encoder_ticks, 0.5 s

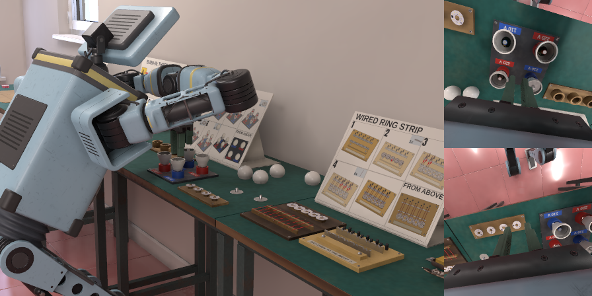R joints 146 43 -96 138 109 -84 97, 332 -149 132, 0 1 -100, 6 100 1, 28. L joints 125 14 -81 97 93 -99 80, 471 3 120, 0 0 -100, 7 100 0, 13. Torso joints 325. Base. Camera -689 -1739 603, 58 78 -24, 80 -60 1
3714,2541,955,3620,3293,1093,3146,28,3472,2202,1126,3151,3111,920,2954,13,325,0,0,2048

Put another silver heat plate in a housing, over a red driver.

3657,2639,911,3512,3212,1065,2948,28,3453,2385,1147,3294,3121,908,2915,28,324,0,0,2048
